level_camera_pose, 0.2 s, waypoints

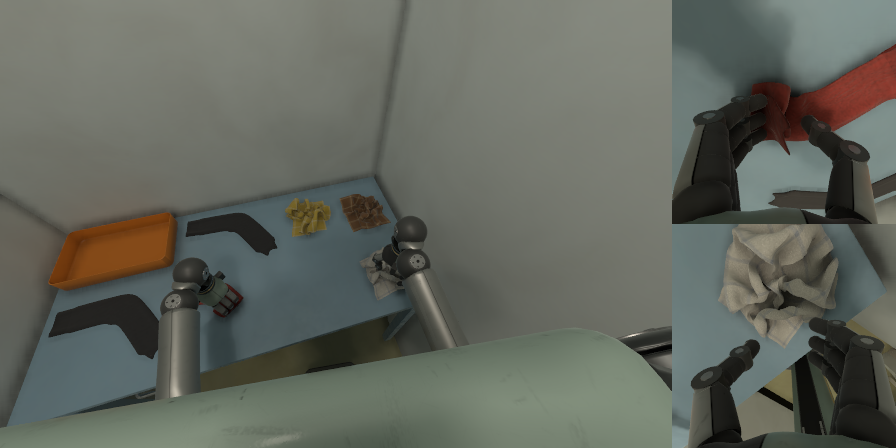R 176 720 329, -1 100 1, 90 1 -44, 57, tips 0 -38 145, 23 37 147, 0 37 147, -23 37 147. L -374 794 263, -7 100 5, -85 -9 52, 40, tips 0 29 145, 23 -28 147, 0 -29 146, -23 -28 146. Base. Head -9 54. Camera 1625, 0 81 58, 100 0 0
R544680332499600501590501456057t500500500i500500500m500500500r500500500 L406698316493600505415491552040t500500500i500500500m500500500r500500500 B500500500 E500500

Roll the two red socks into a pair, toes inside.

R544680332499600502589501455057 L405696317493600505415491552050t500505500i500495500m500497500r500496500
